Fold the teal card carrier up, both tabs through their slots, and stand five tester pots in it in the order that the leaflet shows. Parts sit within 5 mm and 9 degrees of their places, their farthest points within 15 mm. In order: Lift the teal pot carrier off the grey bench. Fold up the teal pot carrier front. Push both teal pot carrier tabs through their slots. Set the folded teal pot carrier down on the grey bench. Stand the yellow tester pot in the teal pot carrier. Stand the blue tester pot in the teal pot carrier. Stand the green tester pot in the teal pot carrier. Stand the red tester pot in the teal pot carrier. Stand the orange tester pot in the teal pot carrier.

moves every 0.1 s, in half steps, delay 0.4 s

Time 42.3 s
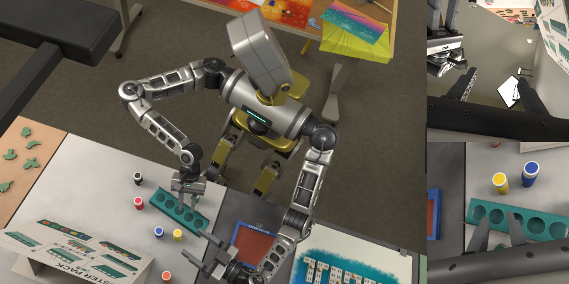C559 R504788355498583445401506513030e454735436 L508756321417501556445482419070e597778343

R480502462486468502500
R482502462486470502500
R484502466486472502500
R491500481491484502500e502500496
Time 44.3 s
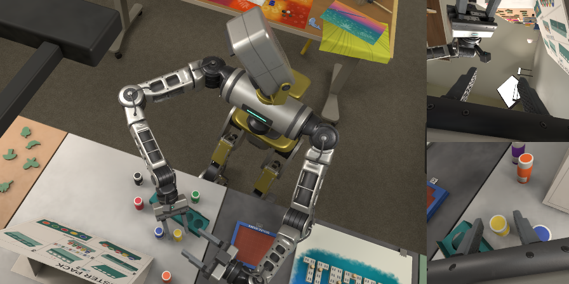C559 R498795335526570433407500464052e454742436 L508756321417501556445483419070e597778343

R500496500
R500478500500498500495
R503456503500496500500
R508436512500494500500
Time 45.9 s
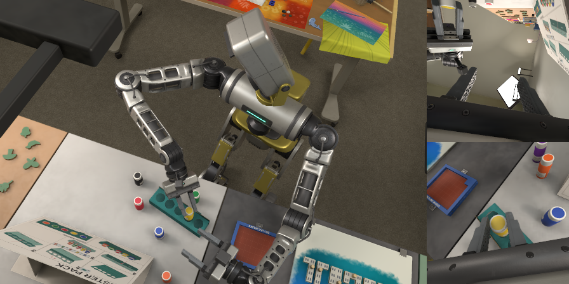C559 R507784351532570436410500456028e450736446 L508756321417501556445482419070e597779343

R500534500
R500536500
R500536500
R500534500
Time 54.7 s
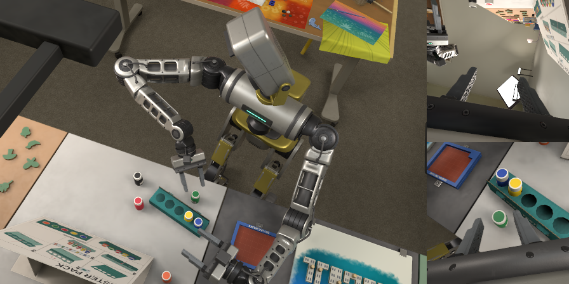C559 R511787375524574437407500464052e448736461 L508756321417501556445483419070e597778343

R507534481
R504520489
hold
hold
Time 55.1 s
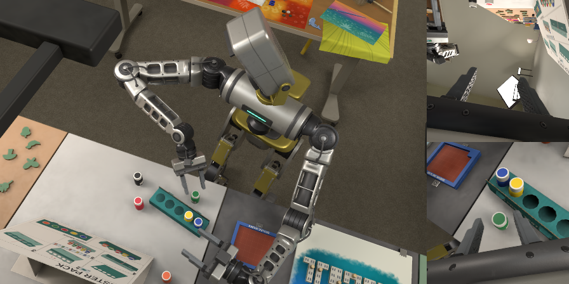C559 R511789373524574437407500464052e448738458 L508756321417501556445482419070e597778343

R500500500500500500472
hold
hold
hold
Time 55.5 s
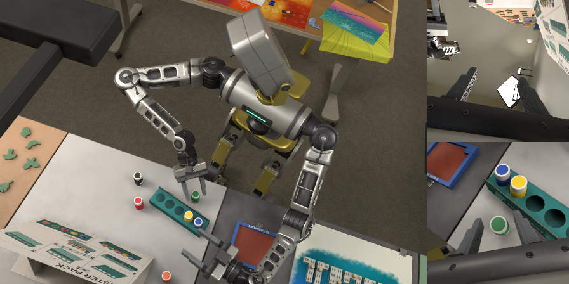C559 R513795370524574437407500464052e449741454 L508756321417501556445482419070e597778343

hold
hold
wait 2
R500496500500500500495
R500478500500498500500
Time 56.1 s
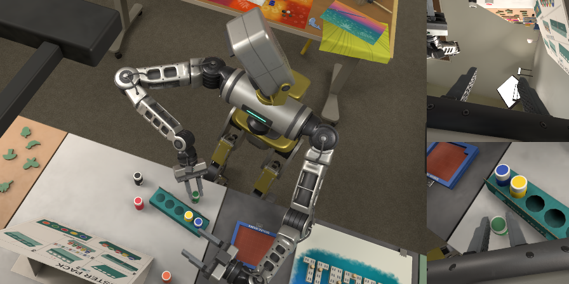C559 R513795370524574437407500464028e449741454 L508756321417501556445482419070e597778343

R500458500e499468501
R497456500500496500500
R490462498
R469464495500496500500
R452466491500494500500
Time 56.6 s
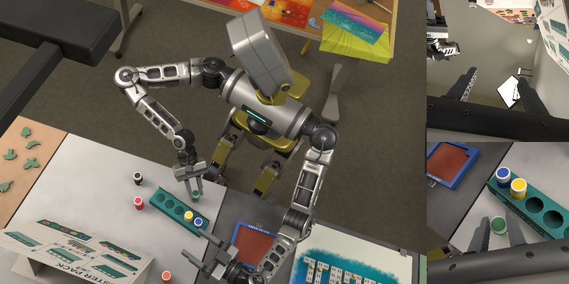C559 R513793370525574437407500463027e449740454 L508756321417501556445483419070e597778343

R446470484
R443478478500496500500
R439494474500494500500
R438510472500494500500
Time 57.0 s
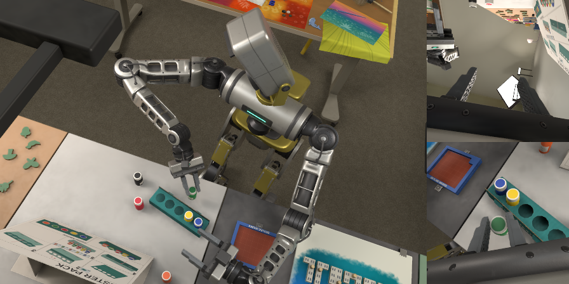C559 R508784369526574438408500460027e448734457 L508756321417501556445482419070e597779343

R452520479500496500500
R472522490
R489514496
hold
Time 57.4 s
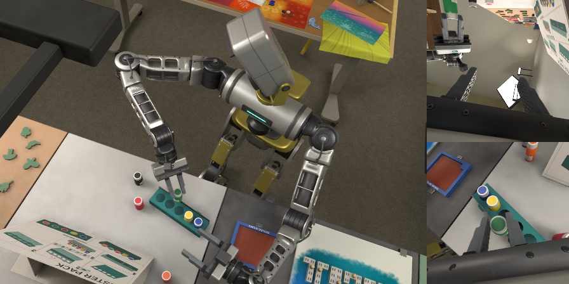C559 R495781364529574439410500457027e448731462 L508756321417501556445482419070e597779343

hold
hold
R501512499e500498497
R501524499e500504494
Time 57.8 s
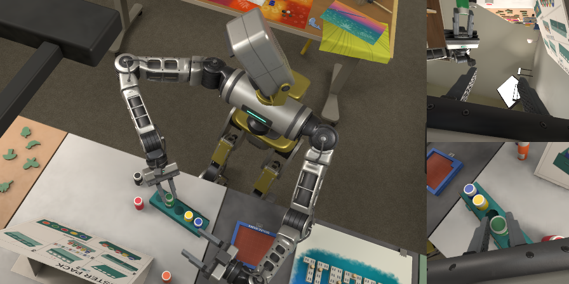C559 R490784362530574440410500456027e448734462 L508756321417501556445482419070e597779343

R499532499e499508499
R500536500
R500538500
R500534500
R501520501
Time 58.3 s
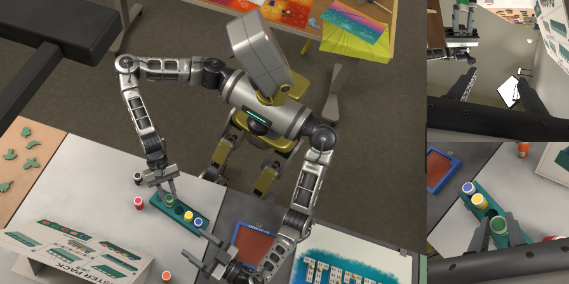C559 R490787362530574440410500456027e448734462 L508756321417501556445483419070e597779343

hold
hold
R500500500500498500510
hold
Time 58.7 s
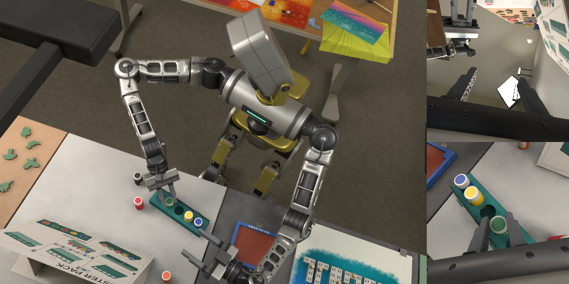C559 R490794362530574440410500456027e448737460 L508756321417501556445482419070e597779343

hold
hold
R499490501500502500500
R497474505
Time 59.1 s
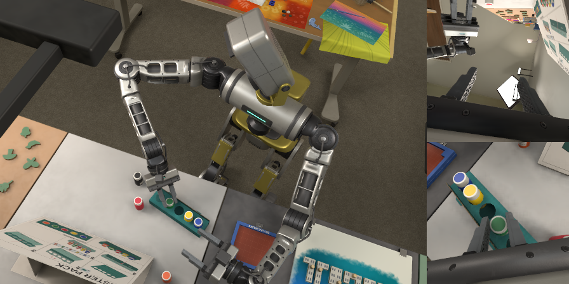C559 R490795362530574440411500455037e448737460 L508756321417501556445482419070e597779343

R487470506500502500500
R470478505503504500500
R452488503507504499515
R440490505509502498500
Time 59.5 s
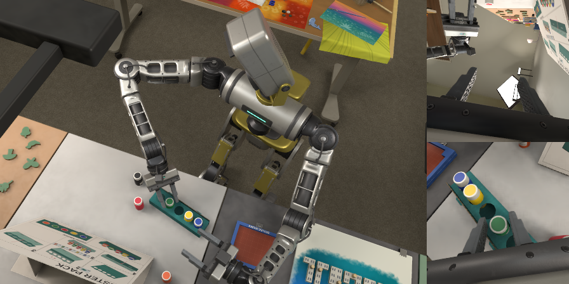C559 R490795362530574440411500455037e448737461 L508756321417501556445483419070e597779343

R427492508506504498500
R414494512499506499500
R414496512492506499500
R428494513487508501500
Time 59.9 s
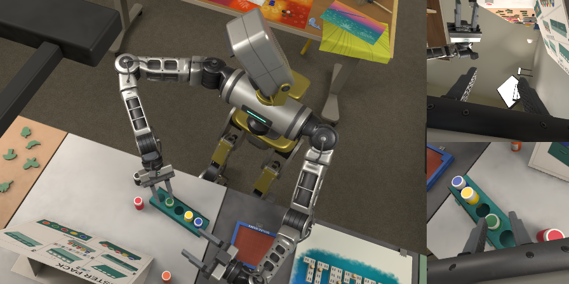C559 R484789363529575441409501458042e448735464 L508756321417501556445482419070e597779343

R453494510487508501500
hold
hold
R501500499
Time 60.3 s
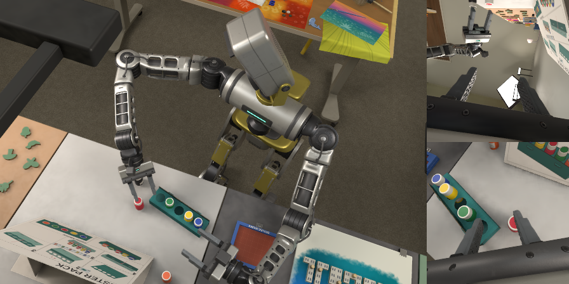C559 R469788365528575441408503460052e448737470 L508756321417501556445482419070e597779343

hold
R503510495e498492491
R506526486e498498480
R508534479
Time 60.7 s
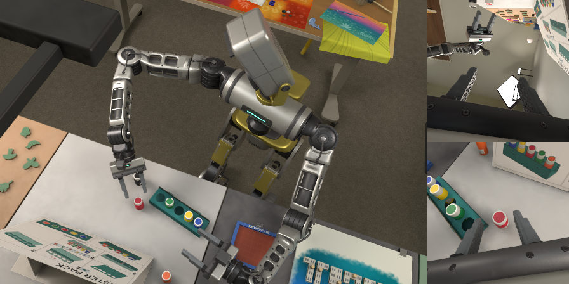C559 R460787367525571434407500464052e448738474 L508756321417501556445482419070e597779343

R508538479
R507528483
hold
R499502499
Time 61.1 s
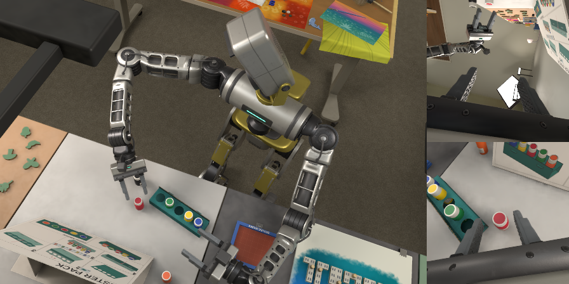C559 R461789366525571435407500464052e448737472 L508756321417501556445482419070e597778343

hold
R500500500500500500471
hold
hold
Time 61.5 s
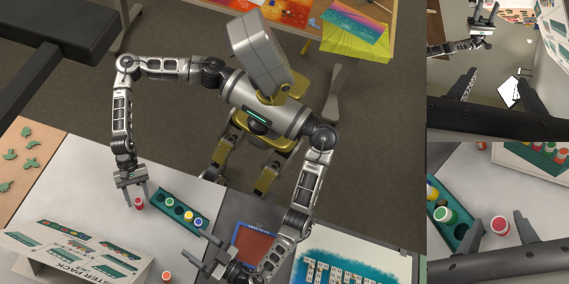C559 R463795362525571435407500464052e448739468 L508756321417501556445483419070e597778343

hold
R500488500
R500468500500498500500
R500450500
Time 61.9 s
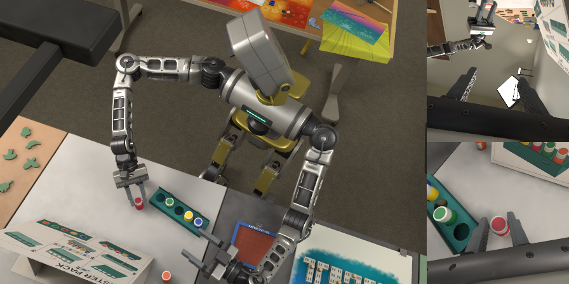C559 R462795362525571435407500464028e448739468 L508756321417501556445482419070e597778343

R500444500500498500500
R510452496500496500500
R528466489500494500500
R548476484500494500500
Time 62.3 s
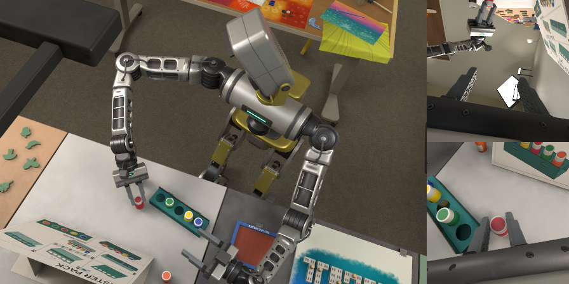C559 R462794362526571435407500464027e448738469 L508756321417501556445483419070e597778343

R563478484
R575478485500496500500
R582480486499496499500
R586486491499496499500e502480472
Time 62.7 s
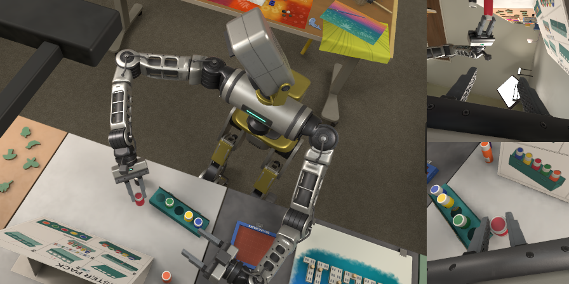C559 R465782361527571436408500461027e448735468 L508756321417501556445482419070e597778343

R588498494500494500500
R577508496
R557516498
R534522499
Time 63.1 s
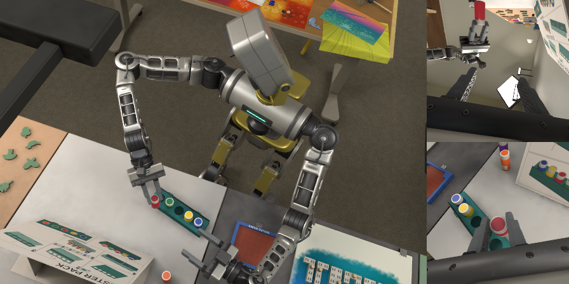C559 R481778358529571436409500458027e448733463 L508756321417501556445482419070e597778343

R516532500
R503530500
hold
hold
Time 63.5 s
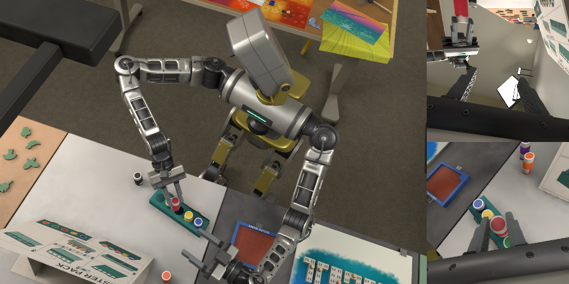C559 R497779357531571437410500456027e449730456 L508756321417501556445483419070e597778343

hold
R500500500
R500502500
R500512500500498500500
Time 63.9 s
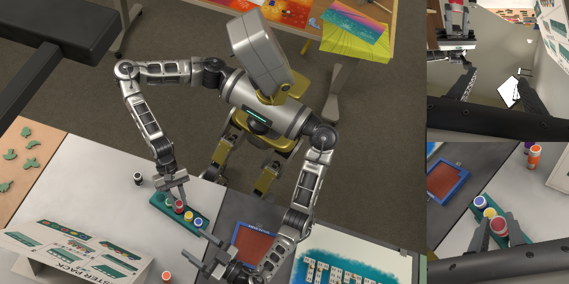C559 R499784357531571437410500456027e449732454 L508756321417501556445483419070e597778343

R499522499
R499532499
R500536500e502512493
R500536500e499510493
R500532500e502510493
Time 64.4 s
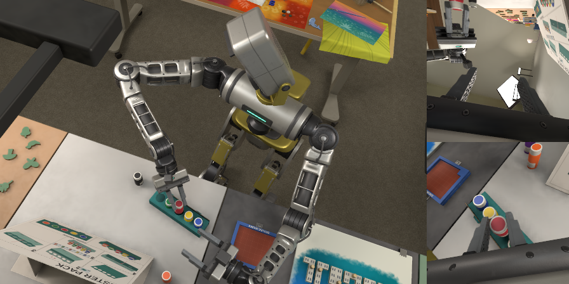C559 R499786357532571437411500455027e449733454 L508756321417501556445482419070e597778343

R500520500
R500508500
hold
hold
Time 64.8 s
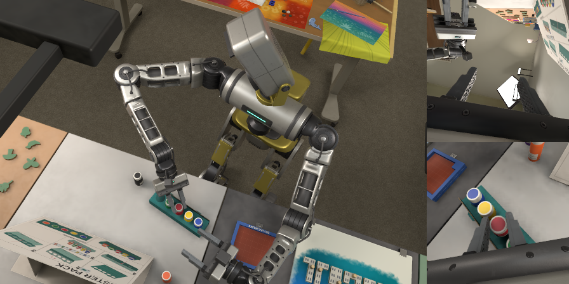C559 R498793356532571437411500455027e449736453 L508756321417501556445482419070e597779343

R500500500500500500511 L520492496
R499496501500502500500 L545484490
R497478503500508500500 L572476482
R493460501499516501500 L588468478e546498491
R492460485497522500500 L598464478
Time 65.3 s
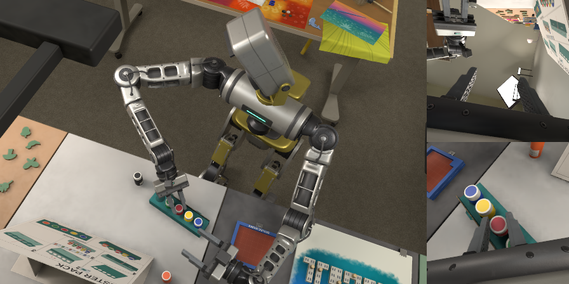C559 R499795356532571437411500455027e449736452 L508756321417501556445482419070e597778343

R492470461497528500500 L599464476
R491484433497532500500 L598466475
R491494414497534500514 L591468479
R491502406497536500500 L569476484
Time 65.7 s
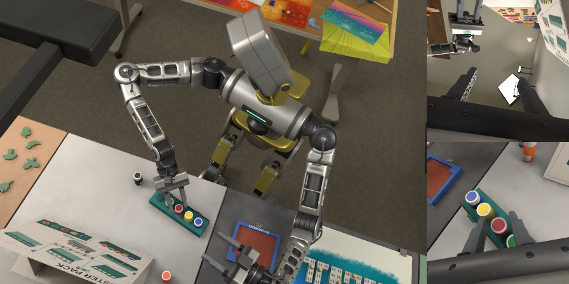C559 R498791357528571435408500461038e449735454 L522751317417501556445483418070e605779341

R490502404496536501500e537514412 L546484489
R490502404494536500500e542508415 L523490493
R490502404496536498500e549510417
R489502406497536500500
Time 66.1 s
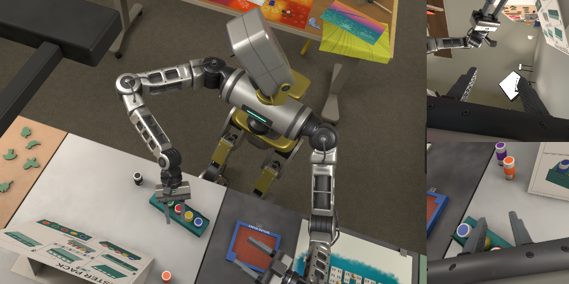C559 R495786341510569429401499486038e451736443 L545742312417501556445482418070e617776339

R490500410496534501500
R493500426496528501500
R495502443497522500500
R495502470
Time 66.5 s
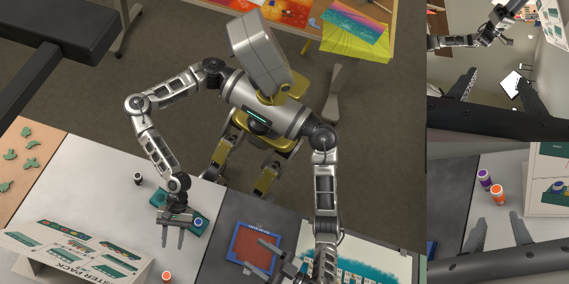C559 R493787320490567427401500513052e460739424 L550741310417501556445483419070e620774338

hold
hold
R500500500
R500504497
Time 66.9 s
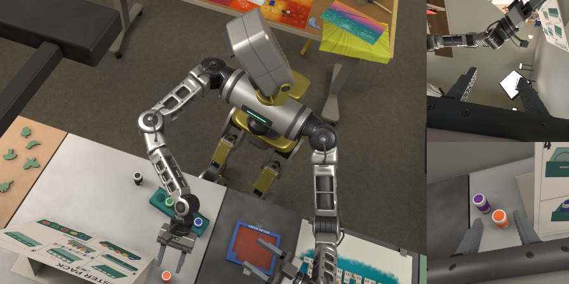C559 R492787305476566429405500532052e472742410 L549741310417501556445482419070e620774338

R498516489
R494530481
R493538480
R496536480
